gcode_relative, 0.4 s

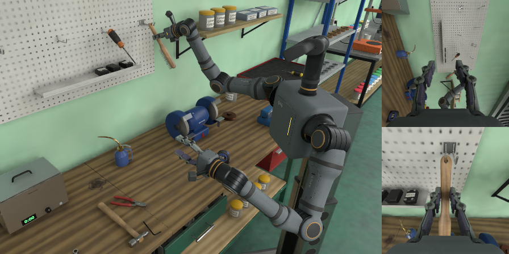R 556 -661 1508, 56 -74 -37, -80 -60 0, 19. L 563 98 1325, 61 -79 9, -6 7 100, 50. Camera 717 965 1931, -18 -84 -51, -98 20 3

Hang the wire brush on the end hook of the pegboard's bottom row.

T1 G91 G1 X0.1 Y-0.3 Z-0.2 A0.0 B0.0 C0.0 S39.5
T2 G91 G1 X0.0 Y0.1 Z0.0
